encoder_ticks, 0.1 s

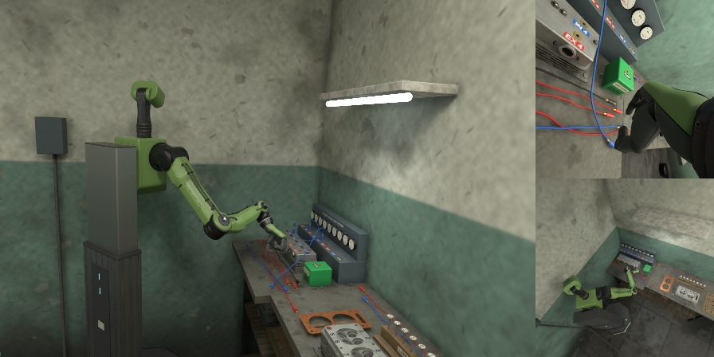R joints 1 43 98 -101 56, 374 -514 916, -37 -16 -92, 41 -91 -1, 15, tips 17 26 106, 17 68 108, 6 43 74, -10 40 66. Torso joints 795. Base. Camera -886 -1331 1513, 81 57 -16, 58 -81 5
2064,2532,3158,895,2684,15,17,26,106,17,68,108,6,43,74,-10,40,66,795,0,0,2048

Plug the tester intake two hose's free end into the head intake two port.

2066,2535,3166,885,2682,15,17,26,106,17,68,108,6,43,74,-10,41,66,769,0,0,2048
